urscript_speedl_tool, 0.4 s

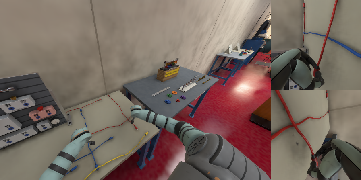R 39 612 543, 45 82 35, -62 1 78, 3, tips 15 27 90, 15 49 92, 6 37 57. L -367 613 288, -52 82 -24, 40 -1 -92, 3, tips 15 -27 90, 15 -49 91, 6 -36 57. Base. Head -38 31. Camera 639, 3 57 82, 100 -5 0

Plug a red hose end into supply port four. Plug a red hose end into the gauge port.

speedl(in_tool([0.091, -0.012, -0.203, -0.42, 0.03, -0.79]), a=5) # right
rq_move(255) # right
set_thumb([0.002, 0.003, -0.001]) # right
set_index([0.002, -0.003, -0.002]) # right
set_middle([0.000, 0.000, -0.004]) # right
speedl(in_tool([-0.105, 0.066, -0.062, 0.31, -0.03, 0.66]), a=5) # left
rq_move(255) # left
set_thumb([0.002, -0.006, -0.002]) # left
set_index([0.002, 0.005, -0.002]) # left
set_middle([0.000, 0.000, -0.004]) # left
set_base([0.000, 0.000, 0.000])
set_head([0.00, 0.00])
